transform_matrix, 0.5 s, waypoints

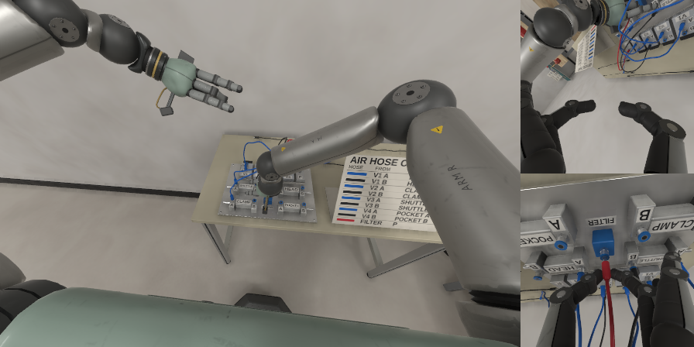R 559 19 952, 50 3 -87, -1 100 3, 6, tips 0 -14 144, 23 87 141, 0 10 146, -23 78 146. L 566 151 1323, 22 -76 -61, 70 56 -44, 30, tips 0 25 129, 23 -102 129, 0 -23 131, -23 -102 129. Base. Head 6 49. Camera 133 10 1554, 65 7 -76, 10 -99 0
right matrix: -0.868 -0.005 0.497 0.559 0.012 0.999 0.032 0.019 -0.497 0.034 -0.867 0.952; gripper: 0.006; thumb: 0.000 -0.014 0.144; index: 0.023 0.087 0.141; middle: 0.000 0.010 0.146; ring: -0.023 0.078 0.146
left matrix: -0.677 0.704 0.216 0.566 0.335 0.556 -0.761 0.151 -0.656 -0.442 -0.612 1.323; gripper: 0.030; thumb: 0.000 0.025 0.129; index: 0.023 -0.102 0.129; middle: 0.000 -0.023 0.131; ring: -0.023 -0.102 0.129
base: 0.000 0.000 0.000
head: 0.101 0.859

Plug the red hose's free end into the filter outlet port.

right matrix: -0.868 -0.005 0.497 0.559 0.012 0.999 0.032 0.019 -0.497 0.034 -0.867 0.950; gripper: 0.000; thumb: 0.000 -0.009 0.143; index: 0.023 0.088 0.140; middle: 0.000 -0.002 0.141; ring: -0.023 0.078 0.145
left matrix: -0.676 0.704 0.216 0.565 0.335 0.555 -0.761 0.152 -0.656 -0.443 -0.611 1.323; ring: -0.023 -0.102 0.130
head: 0.102 0.856
